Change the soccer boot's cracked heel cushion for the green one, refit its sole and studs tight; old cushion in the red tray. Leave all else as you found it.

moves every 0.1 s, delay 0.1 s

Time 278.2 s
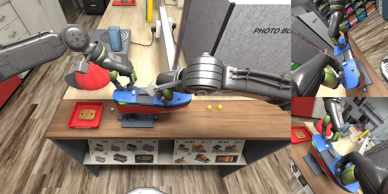C550 R515594325498600502466497594010t514535624i524561625m506559625r490541557l479541552e600563297 L480593341503600501402503483010t516466623i524440625m505441625r490459557l478459551e395552294 E500550

R499501500501547499500r499502499e453495524 L500499500500546500500
R500501500502527499500 L500499500500527499500
Rm500495498
hold
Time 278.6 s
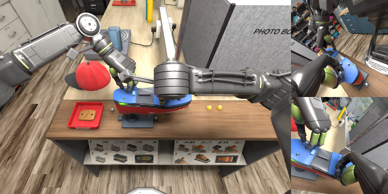C550 R515595325501600503524497597011t515533624i523560625m505558624r490543556l478542551e583563305 L480594340504600498409505542010t516466624i524439625m505441625r490458556l478458551e407558301 E500550

hold
Rt502511497i499495498m500497499 L500500499500499501500t499492497i499506498m500505498
Rt500502500i500499500m500499500 L499499499500497500500t500499500i500501500m500501500
Rt500498500i500502500m500502500 L499498499500493500500t500502500i500498500m500498500
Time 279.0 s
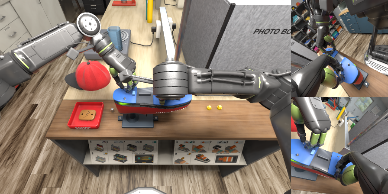C550 R515595325501600503524496597011t515533624i523560625m505558625r490543556l478542551e583563306 L480594340503600498409504541011t515466624i524439625m505441625r490458556l478458551e407558302 E500550

Rt500496500i500504500m500504500 L500497499500485500500t500504500i500496500m500496500
Rt500496500i500505500m500505500e503496500 L500497499500468501500t500505500i500496500m500496500
R500500498500499501500m500504500e504490500 L499496499501453501500t500503500m500497500
R500499498500495501500t500497500i500505501 L499496498501451500500e470483479
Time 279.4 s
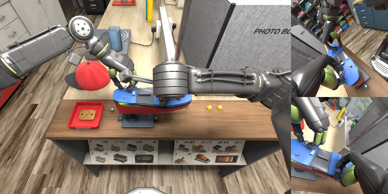C550 R515595325501600503524497597018t515530624i523563625m505562625r490543556l478542551e583562305 L480593340503600499400503507020t515470624i524435626m505436626r490458556l478458551e402557298 E500550

R501498498501492500500m500502500 L501497497500456499500
R501498499501488500500i500503501 L502498498500459499500m500499500r500500501l500500501
R502498500501478501500i500501500m500501500r500499502l500499501 L502499499500460500500t500501500r500502503l500501501
R502497500500467501500i500499500r500498504l500499504 L502499499500460500500m501499500r500502506l501502505e503485502
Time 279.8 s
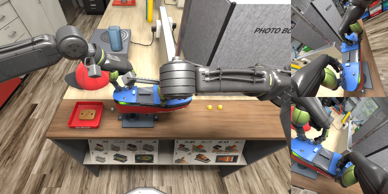C550 R515594325501600503509497600023t515527624i523567626m505564624r490543556l478542551e587559304 L480592340503600502417504444021t515471624i524434626m505435626r490458557l478458551e392550291 E500550

R502497499500461500500m500502501 L502499498500459500500r500501504l500501504
R502497499500456500500l501499502 L502499498500456500500t500501501r500500503l500501503
R502498499500452501500m501501500r500500502l501499503 L501499499500452501500r500500502l501502503
R501499500500452502500l501498503 L501499500500452501500t500501500r500500502l501501503e537493525
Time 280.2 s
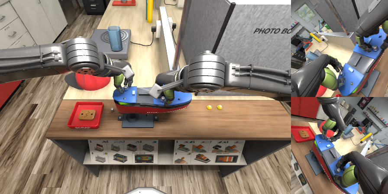C550 R515594325500600502450498587023t515527624i523566626m505566625r490541560l478540554e602559296 L480592340501600503466504406023t515472624i524434626m506434626r490460562l478460556e395546294 E500550

R501500500501454502500r500500502 L502499500500454501500r500500502
R500500501501455501500r500500502l500500502 L501500500500455501500r500500502
R500500500500456500500r500500502l500500502 L500501499500455501500r500500502l500500501e544489519
R499500500500456500500r500500502 L500502499499455501500r500500502l500500501e545473514
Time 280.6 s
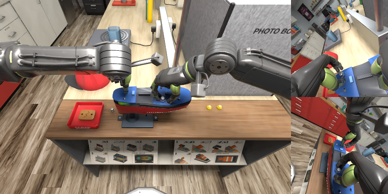C550 R515594325497600501407497536024t515527624i523566626m506566625r490541563l478539558e609560289 L480593340499600504533504406024t515473624i524434626m506434626r490460565l479461558e411544303 E500550

R499501500500454500500r500500502l501500502e479512516 L500501499499454501500l500500501e547464509
R499502500500448500500r500500502 L500501499499449501500e552460504
R499502499500450501500 L500501499500452501500e549464499
R499502499500469501500r500499501 L500501500501470501500e531478497
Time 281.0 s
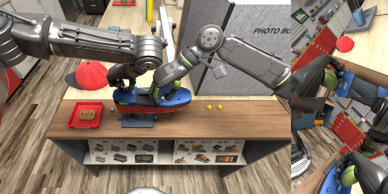C550 R515594326497600498406496466023t516528624i523566626m506566625r490541565l479539560e600563296 L481593340497600502587504450023t514472624i524434626m506434626r490460566l478461559e431530308 E500550

R499502500500489500500t498498501 L499501500500489500500
Lt503501501e504499500
Rt497497501
R499503499501500499500 L500501499500500500500
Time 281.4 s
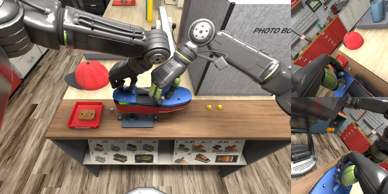C550 R515594326496600497414495449022t517529624i523566626m506566625r490540566l479539560e594563300 L481593340496600502594504467023t514473624i524434626m506434626r490460566l478461559e439523307 E500550

Rt496497501
Lt503501501
Rt497504500i500495500m500496501 Lt501495500i500507499m500506499
R499503500500501500500t498505500
R499503500500502500500t499506500i500494500m500495500 L500502500499502499500t500494500i500506500m500506500
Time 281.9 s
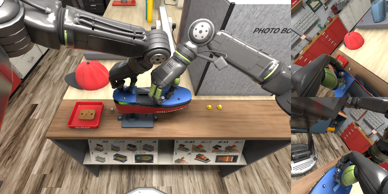C550 R515594326497600498414496449021t516529625i523565626m506565625r490540566l479539560e594563300 L481593340496600502594504467021t515472625i524435626m506435626r490460566l478461559e439523307 E500550

Rt499506500i500499500m500494500 L500502500499503499500t500495500i499500500m500504500
R499503499500502499500t500506499m500499499 L499502499500503500500t501498500i499501500m500501500
R499503499500503499500t500504499i500497499m500498499 L499502499500503500500t501490497i499505498m500504498r500500499l500500499
R499503499500505500500t501511496i499493498m500495497r500500499l500500499 L499502499500505500500t502483494i499509497m500507496r500500497l501500497
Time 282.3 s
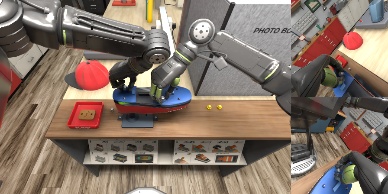C550 R515594326497600498413496451014t515533625i524562626m506561626r490540566l479539560e594563300 L481593340496600502594504465014t515469625i523439626m506440626r490460566l478461559e439523307 E500550

R499503498500508500500t502518494i498489497m499490496r500500497l500500497 L499502499499509500500t502478491i499510496m499509495
R499503498501516499500t502523491i498487495m499488495l501500497 L499502499499517500500r500500497l501499497
R499503498501533499500t503522492i498488496r500500497 L498502499500536499500t501479493i498510497m500510496r500500497l501499497e475493494
R500503498500547500500m500490496r500500497l501501497 L497502499500551499500t501480493r500500497
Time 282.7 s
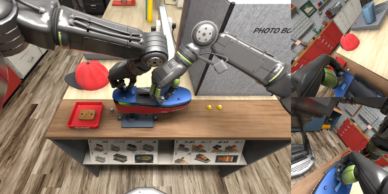C550 R515594326496600498407496463011t514535624i524560626m506560625r490540563l479539557e597563298 L481593340496600502588504453010t515466624i524441625m505441624r490460563l479461556e436522306 E500550

R500502498500549500500 L497502499499554499500r500500497l500500498e454496487
R499502499500547500500t505521492r500500497l500500498 L498502499499552499500
R499502499500546500500r500501497l500500498e509498492 L498502499500551499500r500499497l500500498e452507483
R499502498500546500500 L498502499500551499500
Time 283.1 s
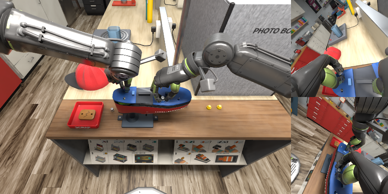C550 R515594326497600501405497530010t513535624i524560626m506560625r490540560l479540555e608560291 L481593341499600503533504406010t516467624i524441625m506441625r490460560l479460554e418520301 E500550

R499502499501544501500 L498502499500549499500e457511480
R499502499501540501500t505521492r500501498l500501498 L498502499500544499500r499499498l500499499
R499502499501537500500 L498502499500541500500e477503485
R499502499501535500500 L498502499500538500500
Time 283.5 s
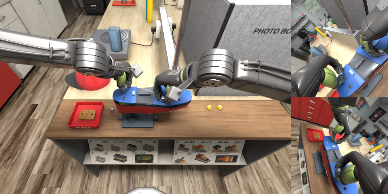C550 R515594326497600502441496580010t514535624i524560626m506560625r490541558l479540553e606561293 L480593341501600503465503407010t516467624i524441625m506441625r490459557l479460552e401523293 E500550

R499502499501532500500t506521492i497488495r499501499l500501499 L498502499500535499500t500480493i498511496r500498499l500499499
R499502499500530500500 L498502499500532499500
R499502500500529500500 L499502500501531499500e489530502
R499502499501530500500e471489517 L499502500501533499500e490545506
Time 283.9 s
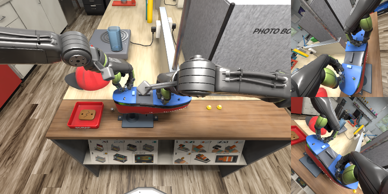C550 R515594325499600503484497599010t514535624i524560625m506560625r490542556l478541551e595561300 L480593341502600502423503436010t516466624i525441625m507441625r490457556l478459551e396525290 E500550

R499502499501534499500e469476518 L499501500500537499500e498553511
R499502500501536499500e465470516 L499501500500540499500e506553513
R499502500501540500500t509521492r500501500e463464514 L499501500501544499500e519547519
R500502500501548500500e458452510 L499502500501552499500t498480493
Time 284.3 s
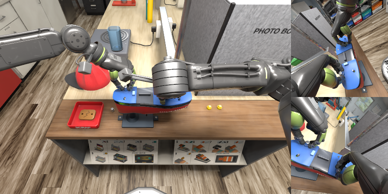C550 R515594325501600503524497597010t512535624i524559625m506561626r490542556l478541551e582553307 L480593341503600500403503475010t516466624i525441625m506441625r490457556l478458551e395545294 E500550

R501502499501543500500t514522492m499488494e462458505 L500501499500547499500
R501501499501524500500 L500501498500527499500
R501501499t516521492m499487494 Lt495481493
hold
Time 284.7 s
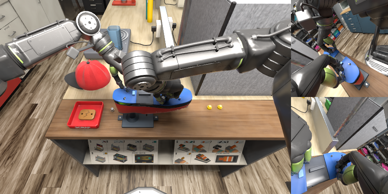C550 R515594325503600501575497567009t508536623i524559625m505560625r490543556l478541551e569537309 L481593340504600498408504540010t519466624i525440626m506442625r490457556l478458551e407552301 E500550

R500501499502501500500t517522492i497488496m500491496 L499501498
R500501500
Lt493481492m500508496
Rt509512496i498492497m500495498 Lt496489497i498507498m500505498
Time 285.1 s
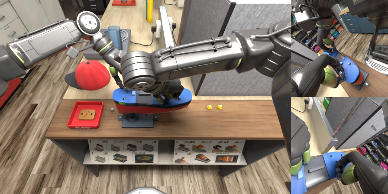C550 R515594325503600502575496566008t510536623i524560625m505559624r490543556l478541551e569537309 L481593341503600498409504541010t518466624i525440626m506442625r490457556l478458551e407552301 E500550

R500502501501500500500t501501500i500499500m500499500e500496500 L499501498500500500500t500499500i500501500m500501500
R500501501501498501500t500498500i500502500m500502500e500490498 Lt500502500i500498500m500498500
R500500500501495501500t500496500i500504500m500504500e502488497 L499500499500499500500t500503500i500496500m500496500
R500499500501483500500t502493500i500506500m500507500r500499502l500499501e509478493 L499499499500489500500t499506500i500493500m500493500r500501502l500501501
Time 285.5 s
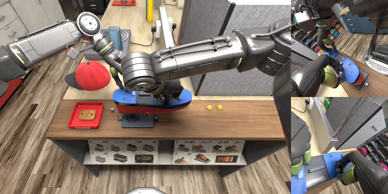C550 R515595325503600502574497567011t508535624i524561626m505560625r490543556l478541551e569536309 L481593340503600498408504540013t518468625i525439626m506441625r490457556l478458551e407552301 E500550

R500498500501462500500t505491501i500506500m501507501r500497503l500499503e524464485 L499500499501470500500t498506500i499495500m500493500r500502504l500501503
R501498498500448500500t507492501i499502500r500497504 L498500498501457500500t497506500m500496500r500503505l501502506
R502499497500445500500t507494501m501501500r500499506l501499506 L499501497501454500500t497505500i499500500r500501506
R502501498501446501500t502499501l501500504 L501501498500460500500t498504500l500500502
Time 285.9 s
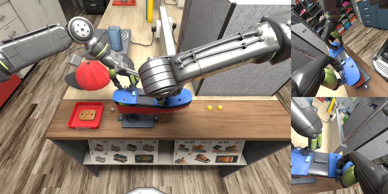C550 R515594325502600503534497594025t513527624i524568626m506566625r490540559l478540553e579525304 L480593340503600500400503503024t516472624i524433626m506433625r490459559l478460554e398551296 E500550

R503502500500447501500t500502500r500499503 L502501499500477499500r500499503l500500502
R503501501500452500500r500500502l500500502e545510474 L501501499500492499500r500500502l501501502
R502500500501470501500r500500502 L500501499500498500500t501500500r500500502l501501503
R500500499501488501500 Lt502499500
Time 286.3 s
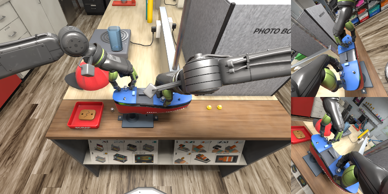C550 R515595325499600503466497594025t515526624i523567625m506566625r490540564l479540557e601530294 L480593341504600501406504466028t513476624i524433626m506433625r490459564l478461557e393548292 E500550

R500500500500497500500t498502500r500500501 Lt502498500r500501501
R500500500l501499501
Rt497503500 Lt503498501
Rt497504499i501500500 Lt503497501
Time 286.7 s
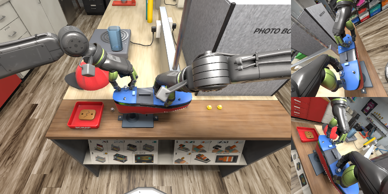C550 R515595325498600503449496586026t516525625i523566625m506567625r490540566l479539559e604530292 L480593341504600501406504465027t513475624i524433626m506433625r490460566l479461559e393547292 E500550

Rt498503499i501495500m500496500 Lt502495500i500507499m500504500
R501500500500501500500t499502499i500495500 L500502499500501500500t501494500
R501499500i500494500m500496501 Lt501494500i500506500m500505500
R500499500500502500500t499502500i499494500m500496501 L501502499500502500500t500494500i500499500m500505500
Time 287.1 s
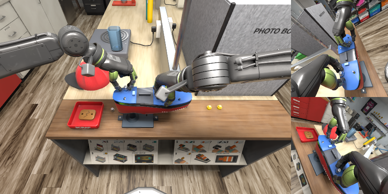C550 R515595325498600503450496586023t516525625i524563626m506563625r490540566l479539560e603530292 L480593341504600501406504465020t515472625i524438625m506437625r490460566l479461559e393547292 E500550

Rt499501500i500496500m500495500 Lt500494499m500505500
R501499499500502500500i500500499m500494499 L500502499501502500500t500493499i500499499m501500500
Rt499508499i499496499m500497499 L500502499501502500500t500497499i500501499m500501499
R501499498500501500500t500516496i498491497m500495497r500501498l500501498 L500502499500502500500t501490497i499506499m500505498r500500499l500499499
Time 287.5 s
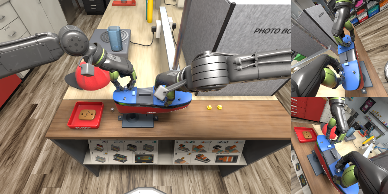C550 R515594325498600503452496588021t516524625i524561626m506560626r490540566l479539560e603530292 L480593340503600501406504467015t515468625i524437625m506439626r490460566l479461559e393548292 E500550

R500499499500506500500t501522494i498488497m499492496r500500497l501500497 L500502499500507500500t501483494i498509498m499510496r500500497l500500498
R500500499500522500500t500517495i498490497m499492496r500500497l501500497 L501501499500523500500t502479492i498511497m499511495l501500497
R500500499500538500500t500519494i498490496m499491495r500500497l501500497e465491521 L500501500500539500500r500500497l501500497e520522517
R501499499500547500500t500520494i498489496m500490496r500500497 L501501499500548499500r500500497
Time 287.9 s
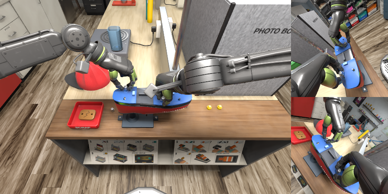C550 R515594325498600503473496596012t517533623i524558626m506560625r490540563l479539557e600530295 L480593341503600500401503489011t516466624i523438625m505441624r490460563l479461557e395549294 E500550

R502499499500546499500t501515495m500489495r500500497l500500498 L501501498500546499500t500482494i498512496m500507497r500500497l500500498
R502499498501530499500t503516495r500500497l500500498e468496513 L501500497500530499500t498483494i498514495r500500497l500500498
Rt506516494i498494497l500500498 L501500497500512500500t495484494m501506498l500499498
Rt507517494i498495498m499487494r500501497l500501498 L501500496t493484494m501505498r500499497l500499498
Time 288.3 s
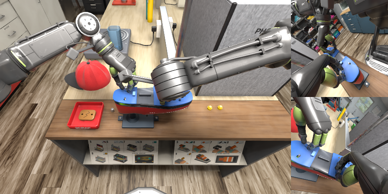C551 R515594325501600504523496597010t512533623i524554624m507561626r490540560l479539554e583527302 L481593340504600498408505539008t521464623i524437626m505444624r490460560l479461554e407555300 E500550

hold
Rt505512496i498495498m499490496r500501499 Lt494488496i498510497m500503499
R502499498t501504499i499498499m499497499r500500501 Lt498496499i499503499m500501500r500500501
R502498498t499499500i500500499m500501500r500499501l500499501 L500499496t500501500i500499500m500499500l500500501
R502497498t499497500i500502500m500503500r500499501 L500498497t500503500i500497500m500496500r500501501
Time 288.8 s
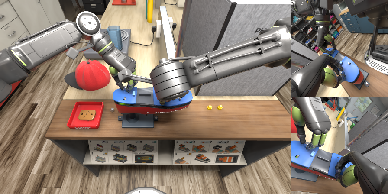C551 R515594325501600504525496597012t513532623i524557625m507562626r490540558l479540552e582526302 L481593340504600499409504541009t521465624i523437626m505444624r490459558l479460552e407555301 E500550

R502497498t500495500i500504500m500505500 L501497497t500505500i500495500m500494500
R501496498t501492500i500510500m500507499r500500502l500500503 L501495497t497508500i500494500m501489501r500500503l500500502
R500494499t502496501i500511500m500505500r500500505 L500494498t496507500i500497500m501489501r500500504l500500503
R500490500m500502500r500501504l501499503 L500491500t496504501m501494501r500501503l500500503e501492501
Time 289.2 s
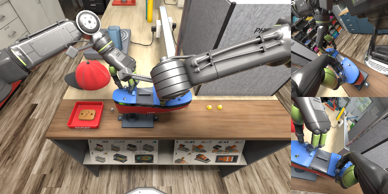C550 R515593325501600504525496597025t513526623i524564625m507568625r490540560l478539555e582526303 L481592340503600498409504541023t519472624i524431626m505435625r491460560l478460554e407555301 E500550

R500488500i500502500r500501503l501499503 L500488501t497502501i500501500r500500502l500500503e501490501
R501491499r500501503 L500491500r500500502e502496501
Rr500500502 Ll500500502
Rt501500500r499500502l500500501 Lr500500502
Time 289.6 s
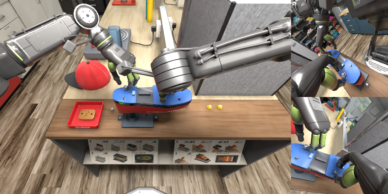C550 R515589325501600504525496597028t514526624i524569625m507569626r491540564l479538558e583524302 L480589340504600498409504541028t516475625i524432626m506431625r491460564l478460558e407553302 E500550

L500500499r500499502l501501502
Rr500500501l500501501
hold
hold
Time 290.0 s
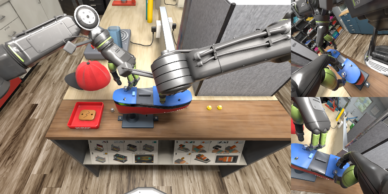C550 R515590325501600504525496597028t515526624i524569625m507569626r490540566l479539559e583524302 L480589340504600498409504541028t516475625i524432626m506431625r491460566l479461560e407553302 E500550

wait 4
R502489500 L499489499500498500500
R506479503500497500500 L494479500500494500500
R521479513499489500500 L478478504501480501500
R536485524499481500500 L463486508501465502500
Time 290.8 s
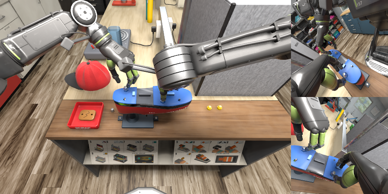C550 R516586326501600504523496597028t515526624i524569625m507569626r490540566l479539559e585522300 L479585340504600498407504538028t516475625i524432626m506431625r491460566l479461560e406551301 E500550

R545492531499476501500 L457500509500457502500
R547499533499473500500 L461515509500456502500
R545510532499470500500 L476535505500462502500e473503474
R540522529499469500500 L491551501499470501500e484506483
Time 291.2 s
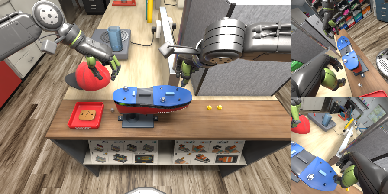C550 R533582338500600502490498599028t515526624i524569625m507569626r490540566l479539559e609529287 L462585345501600500402501480028t516475625i524432626m506431625r491460566l479461560e389550288 E500550

R528538519500470499500e518525485 L500559499499474501500e492513491
R515552510500471499500e509525495 L502559499500475501500
R507557505500471499500e502524503 L501555499500476501500
R505558503500472499500e498524506 L501551498500479500500
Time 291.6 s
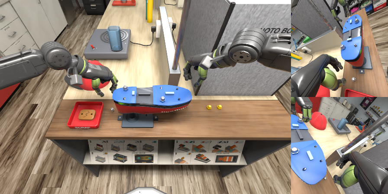C550 R545597348500600500448500585028t515526624i524569625m507569626r490540566l479539559e618540280 L460609346499600500419499441028t516475625i524432626m506431625r491460566l479461560e384554283 E500550

R505555503500473499500 L501539498500485500500
R505550503500475499500 L500526498500490501500
R504536502501482500500 L500510500
R502525500501489500500 L500504499500498500500
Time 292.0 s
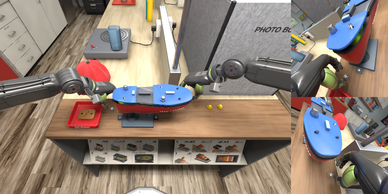C550 R548620349501600499419502558028t515526624i524569625m507569626r490540566l479539559e616550283 L460625345499600499435499424028t516475625i524432626m506431625r491460566l479461560e385560283 E500550

R501511499 L500500499
R500503499500498499500
hold
hold
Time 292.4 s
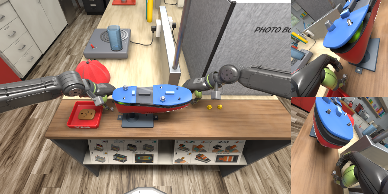C550 R548628350501600499413502550028t515526624i524569625m507569626r490540566l479539559e614555284 L460627345499600499437499423028t516475625i524432626m506431625r491460566l479461560e385561283 E500550

hold
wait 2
R499499499
hold
hold
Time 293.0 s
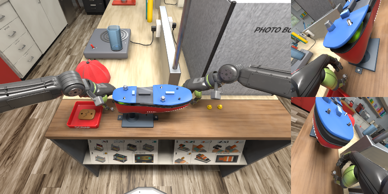C550 R548628350502600499413502550028t515526624i524569625m507569626r490540566l479539559e614555285 L460627345499600499437499423028t516475625i524432626m506431625r491460566l479461560e385561283 E500550

hold
R500510499 L499510499
R500520499 L498520499
R500520499 L498521499
R500513499e497504502 L499514499
